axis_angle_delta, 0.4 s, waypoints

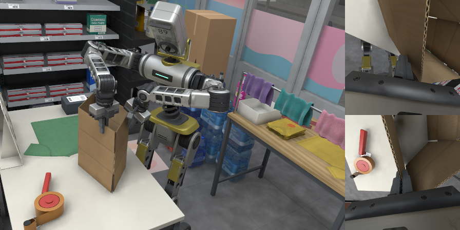R 495 -4 283, 0 -3 -100, -99 17 0, 3. L 352 18 255, -7 -40 -91, 1 -92 40, 0. Base. Camera 1302 777 956, -77 -45 -46, -55 83 12

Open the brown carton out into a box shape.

right position: -0.1 0.1 0.0; rotation: -0.52 0.10 -0.85 0.2; gripper: 0.3
left position: 0.2 -0.5 0.0; rotation: 0.97 -0.24 0.09 0.1
base: -0.1 0.0 0.0
